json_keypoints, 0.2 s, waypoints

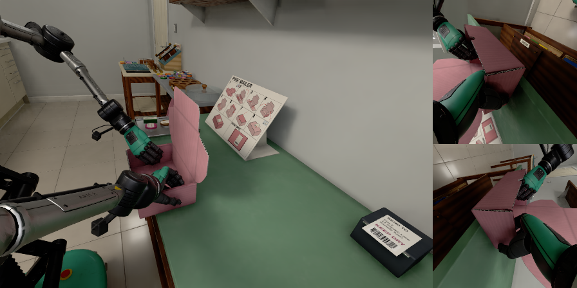R 490 -136 42, 68 2 -74, -2 100 1, 23, tips 15 32 124, 21 72 126, 4 68 126, -12 63 123, -28 60 110. L 480 110 23, 67 14 -73, 0 98 18, 5, tips 12 -43 124, 21 -63 124, 4 -62 124, -12 -60 121, -28 -61 109. Base. Camera 375 -544 457, 43 76 -49, 89 -44 9
{"right": {"points": [409.2, -138.2, 130.5, 490.8, -157.3, 42.1, 490.1, -114.5, 42.5], "thumb": [14.8, 32.1, 124.3], "index": [20.7, 71.7, 125.8], "middle": [3.6, 68.2, 125.6], "ring": [-12.4, 63.0, 122.6], "little": [-27.6, 60.4, 109.5]}, "left": {"points": [400.4, 93.8, 111.5, 480.2, 122.1, 25.7, 480.3, 98.0, 21.3], "thumb": [11.5, -42.9, 124.0], "index": [21.1, -63.1, 124.1], "middle": [3.7, -61.8, 124.0], "ring": [-11.8, -59.9, 121.0], "little": [-27.6, -61.5, 108.5]}, "base": [0.0, 0.0, 0.000]}

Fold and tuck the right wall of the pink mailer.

{"right": {"points": [409.3, -142.4, 126.9, 490.5, -159.5, 38.3, 490.0, -121.7, 38.6], "thumb": [14.8, 36.1, 124.3], "index": [20.8, 69.5, 125.5], "middle": [3.8, 66.3, 125.2], "ring": [-12.2, 62.0, 122.0], "little": [-27.6, 54.4, 109.5]}, "left": {"points": [400.4, 97.6, 102.7, 479.7, 124.2, 16.1, 479.7, 104.5, 12.4], "thumb": [19.5, -68.0, 112.9], "index": [20.9, -54.9, 122.0], "middle": [3.9, -57.6, 122.8], "ring": [-11.7, -58.4, 120.6], "little": [-27.6, -61.3, 108.5]}}
